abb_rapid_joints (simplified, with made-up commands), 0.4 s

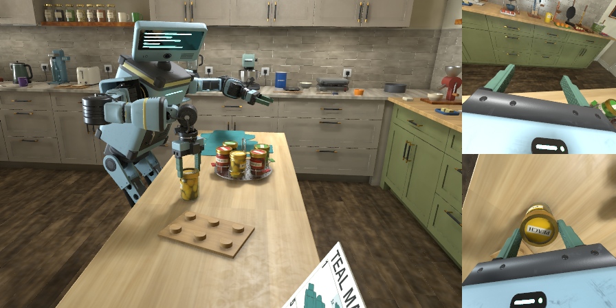R joints 124 74 -99 99 92 -88 -133, 477 -461 107, 0 0 -100, 37 93 0, 72. L joints 109 65 -83 131 15 -68 -99, 586 280 250, 96 2 -27, 2 -100 -1, 94. Torso joints 405. Base. Camera 1001 -1453 553, -32 89 -32, 94 35 1
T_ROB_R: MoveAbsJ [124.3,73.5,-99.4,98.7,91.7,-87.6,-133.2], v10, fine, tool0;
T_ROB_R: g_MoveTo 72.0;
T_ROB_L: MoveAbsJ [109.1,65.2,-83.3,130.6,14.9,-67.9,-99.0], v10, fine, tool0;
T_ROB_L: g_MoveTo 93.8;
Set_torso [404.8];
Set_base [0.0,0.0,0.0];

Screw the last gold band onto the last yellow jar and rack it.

T_ROB_R: MoveAbsJ [125.8,73.6,-101.6,98.7,92.4,-86.5,-83.4], v30, fine, tool0;
T_ROB_R: g_MoveTo 57.9;
T_ROB_L: MoveAbsJ [109.0,65.2,-83.3,130.6,14.8,-67.9,-99.0], v10, fine, tool0;
Set_base [0.0,0.3,0.0];
